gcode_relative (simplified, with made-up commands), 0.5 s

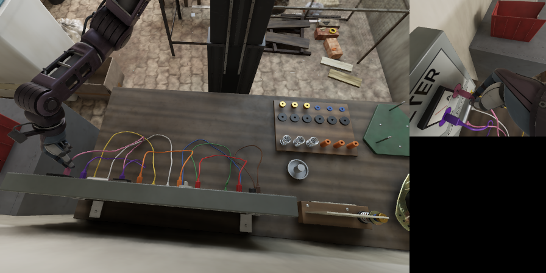R 566 -474 214, 57 42 -71, 1 -86 -50, 0, tips 12 30 105, 14 43 105, 5 36 59, -8 34 53, -18 33 48. Base. Camera 651 -64 739, -36 -6 -93, -9 100 -3

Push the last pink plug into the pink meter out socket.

G91 G1 X0.3 Y-0.3 Z-0.1
M100 (thumb) -0.2 1.6 -0.7
M100 (index) 0.5 -2.6 -1.1
M100 (middle) 0.0 0.1 -2.9
M100 (ring) 0.1 -0.1 -2.5
M100 (little) -0.3 0.6 -3.0
